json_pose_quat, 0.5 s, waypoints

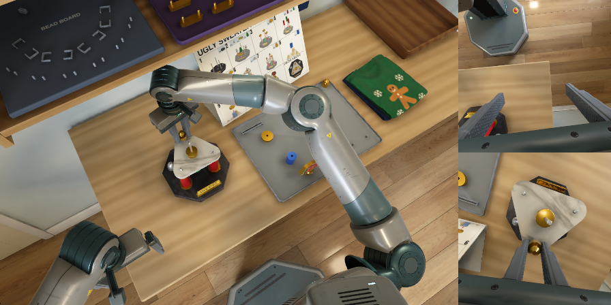R 686 20 162, 0 0 -100, -15 99 0, 27. L 405 298 240, 0 0 -100, 0 100 0, 128. Base. Camera 204 151 1054, 36 -22 -91, -55 -84 -1
{"right": {"position": [0.686, 0.020, 0.162], "rotation": [0.000, -0.076, 0.997, -0.001], "gripper": 0.027}, "left": {"position": [0.405, 0.298, 0.240], "rotation": [0.001, 0.001, -1.000, 0.000], "gripper": 0.128}, "base": [0.000, 0.000, 0.000]}

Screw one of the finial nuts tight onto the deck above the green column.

{"right": {"position": [0.685, 0.020, 0.158], "rotation": [0.000, 0.133, 0.991, -0.001], "gripper": 0.000}}
